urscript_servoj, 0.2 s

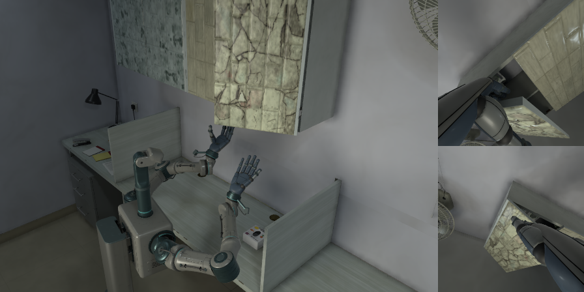R joints 135 66 61 132 -72 85 122, 456 -181 674, -6 -19 98, 88 46 14, 27, tips 55 104 74, 27 141 92, 4 151 96, -17 142 92, -40 121 80. L joints 94 40 114 114 -61 86 51, 498 121 746, -1 0 100, -97 -22 0, 93, tips 15 10 122, 21 -104 119, 4 -105 123, -12 -103 120, -28 -102 98. Torso joints 790. Camera -386 -1365 1517, 45 76 -46, 86 -51 1
servoj([2.3487, 1.1475, 1.0634, 2.2974, -1.2498, 1.4899, 2.1237]) # right
rq_move(182) # right
set_thumb([0.055, 0.104, 0.074]) # right
set_index([0.027, 0.141, 0.092]) # right
set_middle([0.004, 0.151, 0.096]) # right
set_ring([-0.017, 0.142, 0.092]) # right
set_little([-0.040, 0.121, 0.080]) # right
servoj([1.6480, 0.7045, 1.9952, 1.9884, -1.0622, 1.4942, 0.8862]) # left
rq_move(0) # left
set_thumb([0.015, 0.010, 0.122]) # left
set_index([0.021, -0.104, 0.119]) # left
set_middle([0.004, -0.105, 0.123]) # left
set_ring([-0.012, -0.103, 0.120]) # left
set_little([-0.028, -0.102, 0.098]) # left
set_torso([0.790])

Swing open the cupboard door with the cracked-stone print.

servoj([2.3477, 1.1496, 1.0622, 2.2992, -1.2521, 1.4904, 2.1242]) # right
rq_move(181) # right
set_thumb([0.056, 0.104, 0.074]) # right
set_index([0.026, 0.141, 0.092]) # right
servoj([1.6623, 0.6104, 1.9869, 2.0419, -1.1596, 1.6634, 0.6942]) # left
set_ring([-0.012, -0.102, 0.120]) # left
